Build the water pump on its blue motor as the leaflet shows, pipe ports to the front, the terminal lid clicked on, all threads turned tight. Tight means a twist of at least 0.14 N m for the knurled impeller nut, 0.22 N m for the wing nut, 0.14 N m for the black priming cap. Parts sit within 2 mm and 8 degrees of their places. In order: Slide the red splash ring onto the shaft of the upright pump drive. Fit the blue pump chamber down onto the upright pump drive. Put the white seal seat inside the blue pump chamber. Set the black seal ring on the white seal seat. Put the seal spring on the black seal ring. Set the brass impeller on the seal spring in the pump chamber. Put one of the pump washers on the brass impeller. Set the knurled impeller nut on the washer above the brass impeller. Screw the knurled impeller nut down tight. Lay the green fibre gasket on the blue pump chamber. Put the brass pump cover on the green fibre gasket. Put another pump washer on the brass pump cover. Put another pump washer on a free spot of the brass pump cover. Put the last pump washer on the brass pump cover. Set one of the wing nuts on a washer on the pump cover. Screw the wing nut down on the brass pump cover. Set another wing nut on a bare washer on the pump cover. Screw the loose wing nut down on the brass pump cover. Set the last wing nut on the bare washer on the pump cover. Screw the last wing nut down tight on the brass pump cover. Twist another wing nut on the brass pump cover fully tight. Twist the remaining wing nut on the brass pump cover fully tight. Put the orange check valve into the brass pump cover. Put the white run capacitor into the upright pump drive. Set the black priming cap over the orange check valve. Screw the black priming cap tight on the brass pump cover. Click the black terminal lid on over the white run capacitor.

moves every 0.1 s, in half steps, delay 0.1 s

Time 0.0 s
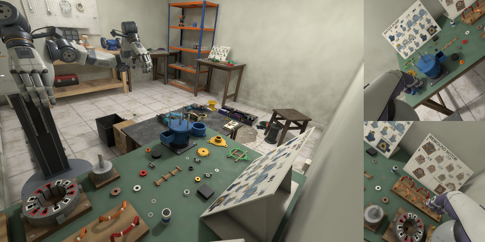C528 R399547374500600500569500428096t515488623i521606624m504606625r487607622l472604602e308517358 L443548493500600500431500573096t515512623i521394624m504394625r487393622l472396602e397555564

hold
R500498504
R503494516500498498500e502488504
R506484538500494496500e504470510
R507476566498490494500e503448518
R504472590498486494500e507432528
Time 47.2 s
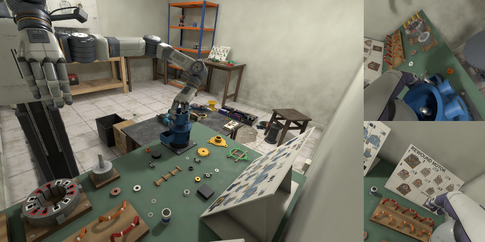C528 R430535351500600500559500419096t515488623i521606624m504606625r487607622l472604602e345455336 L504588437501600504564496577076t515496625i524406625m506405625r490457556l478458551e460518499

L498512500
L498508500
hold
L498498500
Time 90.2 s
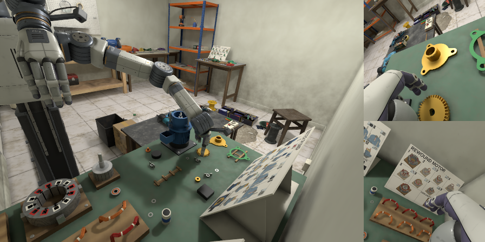C528 R429535351501600500559500419096t515488623i521606624m504606625r487607622l472604602e345455336 L535625419500600500472500404078t515500625i523406626m506407625r490460566l478461560e478546452

L500520500
L500510500
hold
hold
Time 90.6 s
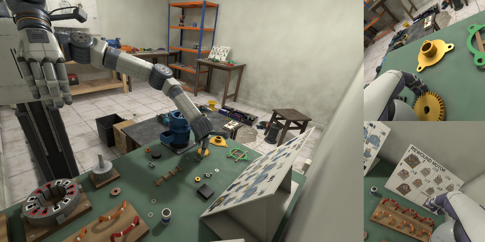C528 R429535351501600500559500419096t515488623i521606624m504606625r487607622l472604602e345455336 L535628419500600500472500404078t515500625i523407626m506407625r490460566l478461560e477547451

Lt500498500i500503500m500505500
hold
Lt500498500
Lt500498500i500503500m500505500
Lt500498500m500505500
Lm500505500
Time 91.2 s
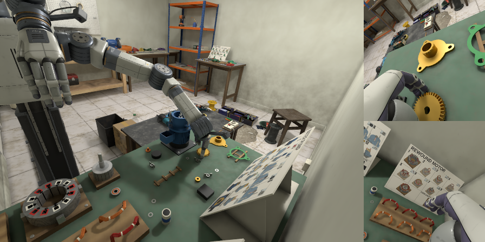C528 R429535351501600500559500419096t515488623i521606624m504606625r487607622l472604602e345455336 L535628419500600500472500404070t515497625i523410626m506413625r490460566l478461560e477547451

Lt500498500i501503500m501500500
hold
Lt500498500
Lt500498500i500503500
hold
L500502500t500498500i500499500
Lt500497500
hold
Li500498500
Lt500497500m499500500
L502504500
Li500498500
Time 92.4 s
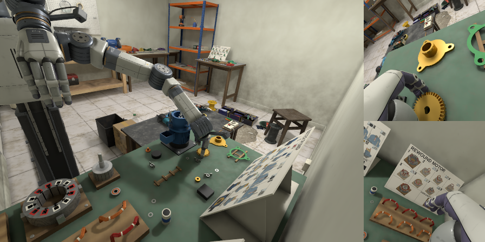C528 R429535351501600500559500419096t515488623i521606624m504606625r487607622l472604602e345455336 L535628419500600500472500404065t515492625i524412626m506412625r490460566l478461560e477547451

L500502500t500497500
hold
Lt500497500i499498500
hold
Li500498500
Lt500499500m500501500
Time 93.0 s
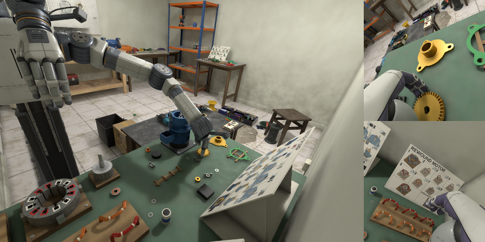C528 R429535351501600500559500419096t515488623i521606624m504606625r487607622l472604602e345455336 L535628419500600500472500404066t515491625i524408626m506412625r490460566l478461560e477547451

Lt500492500i500503500m500505500r500499498l501500498
Lt501485499i499507500m500508499r500500497
Lt501483498i499507500m500509499l501500497
Lt501483498i500506500m500510499r500500497
Lt501483498i500506500m500512499r500500497l501500497
Lt500483498r500500497
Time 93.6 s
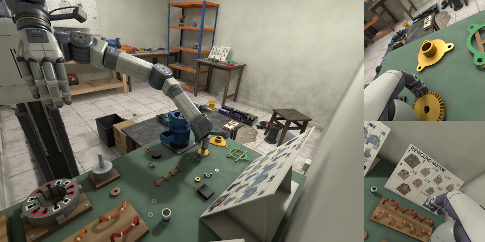C528 R429535351501600500559500419096t515488623i521606624m504606625r487607622l472604602e345455336 L535628419500600500472500404060t515488625i523413626m506414625r490460562l479461556e477547451

Lr500500497l500500498
L500498500500502500500m500512498r500500497l500500498
L500482500500508500500
L500464500500520500500r500499498l500499498
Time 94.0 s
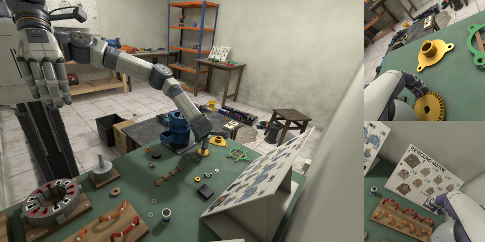C528 R429535351501600500559500419096t515488623i521606624m504606625r487607622l472604602e345455336 L535628419500600500471500404059t516488625i523414626m506414625r491460559l479461554e477547452

L496446496500540500500
L488440492498558500500
L483440485498566500500r499499499l500499499
L479446481500568500500
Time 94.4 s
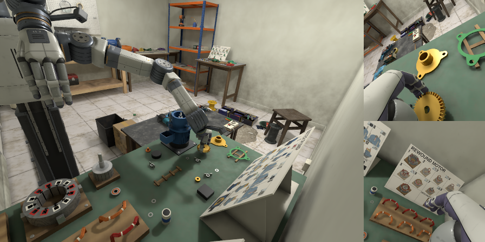C528 R429535351501600500559500419096t515488623i521606624m504606625r487607622l472604602e345455336 L534618418500600500444500417059t515488625i523414626m506414625r491459557l479460552e477539464

L475450477500568500500
L473450477500570500500r500498499l500499499
L469452477500568500500
L467454477500570500500
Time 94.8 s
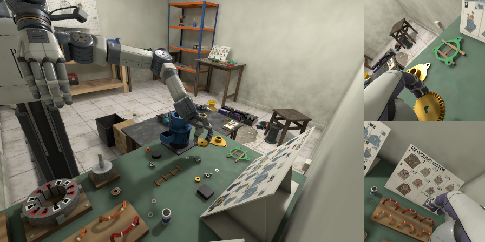C528 R430535351500600500559500419096t515488623i521606624m504606625r487607622l472604602e345455336 L529608413500600500413500451059t515488625i523414626m506414625r490458556l478458551e475532475

L465456477498570500500
L465456477498570500500
L463458476500568502500
L461458478500568502500
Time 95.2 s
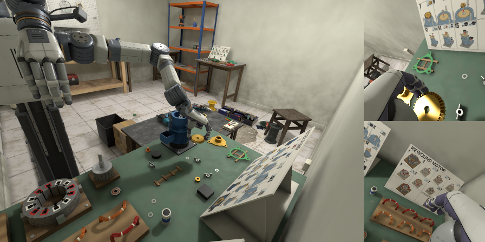C528 R429535351501600500559500419096t515488623i521606624m504606625r487607622l472604602e345455336 L522600409501600500400501496059t515488625i524414626m506414625r490457556l478458551e471524484

L461458482498568500500
L459456486498568500500
L456456492498570500500
L458456498500570502500
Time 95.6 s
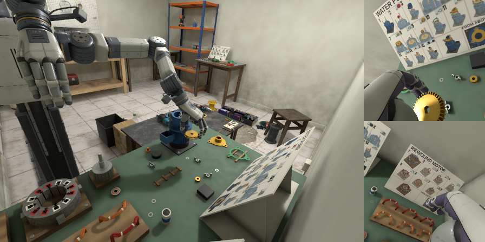C528 R429535351501600500559500419096t515488623i521606624m504606625r487607622l472604602e345455336 L514591405500600500409500542059t515488625i524414626m506414625r490457556l478458551e466517493

L460458508500568502500e466470539
L461458516500568502500e464472539
L467462529498568502500e462472538
L474466539500566502500e467474531
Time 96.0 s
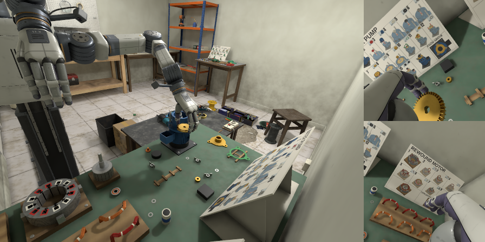C528 R429535351501600500559500419096t515488623i521606624m504606625r487607622l472604602e345455336 L506583407500600500438500579059t515488625i524414626m506414625r490457556l478458551e459511500

L482472547500566502500e469486529
L488476550500566502500
L494480554498568502500
L496484558498570502500
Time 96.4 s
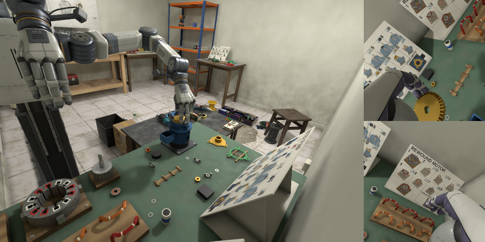C528 R429535351501600500559500419096t515488623i521606624m504606625r487607622l472604602e345455336 L503578416500600500478500598059t515488625i524414626m506414625r490457556l478458551e454510505

L499488560498570502500
L503492560500570502500
L507498560502570502500
L508502558502568502500
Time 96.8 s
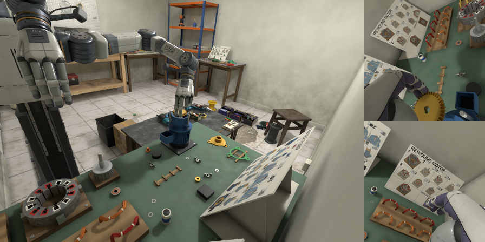C528 R429535351501600500559500419096t515488623i521606624m504606625r487607622l472604602e345455336 L503576428500600499525501597059t515488625i524414626m506414625r490457556l478458551e455512504

L508510548502558502500
L507518534502544502500
L503518518502526502500
hold
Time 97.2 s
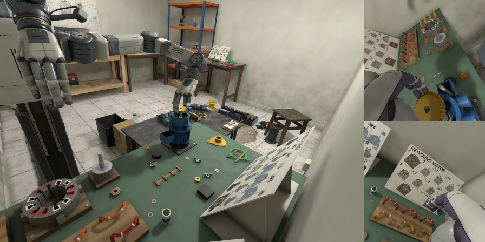C528 R429535351501600500559500419096t515488623i521606624m504606625r487607622l472604602e345455336 L504579436500600500557500582059t515488625i524414626m506414625r490457556l478458551e459515501

hold
hold
L498500502500500500500
L498500502498502500500
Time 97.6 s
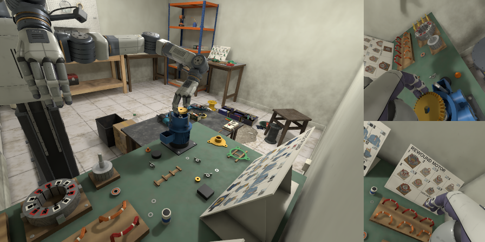C528 R429535351501600500559500419096t515488623i521606624m504606625r487607622l472604602e345455336 L504579436499600500559500581059t515488625i524414626m506414625r490457556l478458551e459515500

L500502502
L500504500
L500508498
L498510500
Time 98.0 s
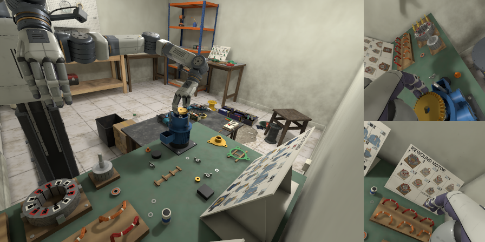C528 R429535351501600500559500419096t515488623i521606624m504606625r487607622l472604602e345455336 L504580436499600499560501580059t515488625i524414626m506414625r490457556l478458551e459515500

L500510500
L500512500
L500512500
L500512500
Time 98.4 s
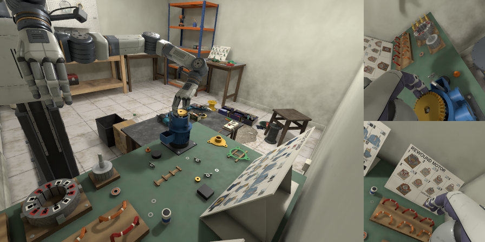C528 R429535351501600500559500419096t515488623i521606624m504606625r487607622l472604602e345455336 L504583436499600499560501580059t515488625i524414626m506414625r490457556l478458551e459515500

hold
hold
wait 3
L498502500t499491499i500503500m500506499
Lt499500500i500501500m500501500
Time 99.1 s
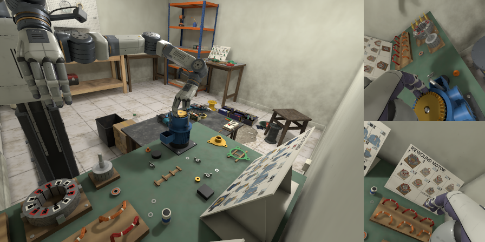C528 R429535351501600500559500419096t515488623i521606624m504606625r487607622l472604602e345455336 L504584436500600499560501580059t515488625i524414626m506414625r490457556l478458551e459515500

Lt500502500i500498500m500498500
Lt500504500i500495500m500496500
Lt501509500i500491500m500492500r500501502l500501501
Lt500510500i500495500m500491500r500503503l501503503
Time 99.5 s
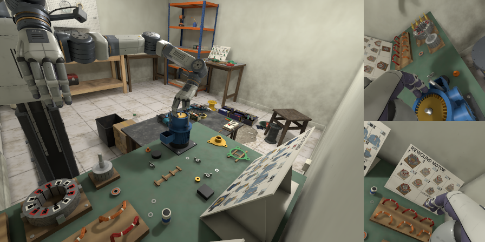C528 R429535351501600500559500419096t515488623i521606624m504606625r487607622l472604602e345455336 L504584436499600499560501580068t515493625i524409626m506411625r490457556l478458551e459515500

Lt500506500m500492500r500502506l500501504
Lm500499500r500501504l500501503
L502494500m500502500l500501506
L500488500i500500499m500503500r500500502
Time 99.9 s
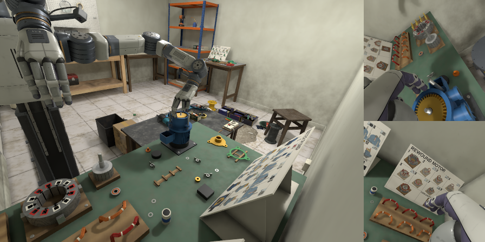C528 R429535351501600500559500419096t515488623i521606624m504606625r487607622l472604602e345455336 L504584436499600499560501580078t515499625i524407626m506405625r490460561l478461556e459515500

L500486500r500500502l501500504
Lr500500502
L500496500r500500502
Lr500500502
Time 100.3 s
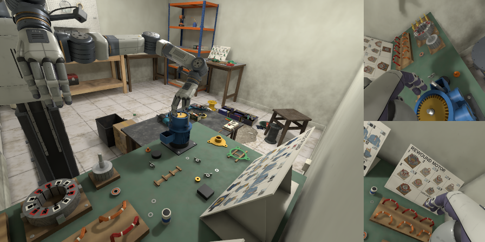C528 R429535351501600500559500419096t515488623i521606624m504606625r487607622l472604602e345455336 L504582436499600499560501580077t515499625i524407625m506407625r490460564l479461560e459515500

Lr500500502
hold
Lt500501500i499498501m500506499
Lt500505500i496494501m499526491
Lt500510499i493490499m499541473
Lt500511499i493491498m500540460
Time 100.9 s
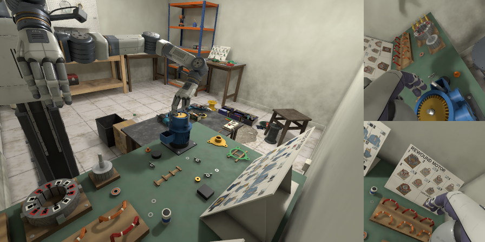C528 R429535351501600500559500419096t515488623i521606624m504606625r487607622l472604602e345455336 L504582436499600499560501580074t515503625i521402626m506424620r490460566l479461560e459515500

Li497494498m500523462
Li497497499m501509476
hold
Lt500501500m500500496
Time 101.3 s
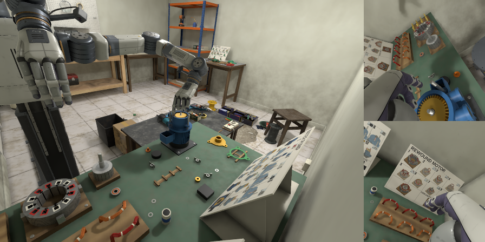C528 R429535351501600500559500419096t515488623i521606624m504606625r487607622l472604602e345455336 L504582436499600499560501580071t515512623i516394624m506456577r490460566l479461560e459515500

Lm500500498
Lt500489501i500506501
Lt500487502i500511502
Lt500486501i500514501
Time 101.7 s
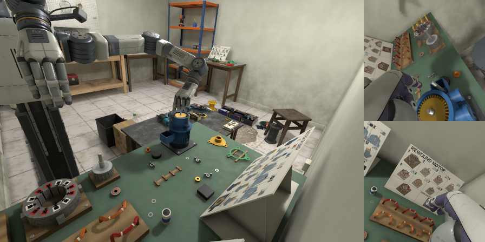C528 R429535351501600500559500419096t515488623i521606624m504606625r487607622l472604602e345455336 L504582436499600499560501580066t515508624i515399625m506456574r490460566l479461560e459515500

Li500513494
Li500511490
Li501511483
Lt500500497i501510487
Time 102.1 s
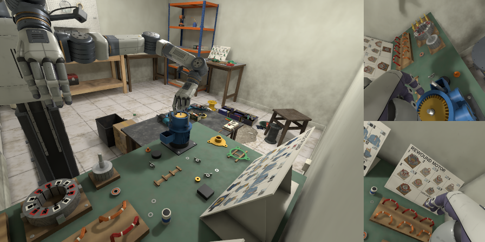C528 R429535351501600500559500419096t515488623i521606624m504606625r487607622l472604602e345455336 L504582436499600499560501580044t515496626i515417618m506456574r490460566l479461560e459515500

Lt500495494i501510493
Lt501489486i501510499
Lt501489484i501505500
Lt501491488i501504500
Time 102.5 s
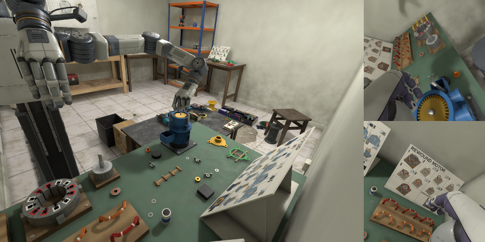C528 R429535351501600500559500419096t515488623i521606624m504606625r487607622l472604602e345455336 L504582436499600499560501580029t516487616i517430608m506456574r490460566l479461560e459515500

Lt500492494
Lt501490498i500502500
Lt500500499i500503499
Lt500499499i500506498m500500497r500500498l500500498
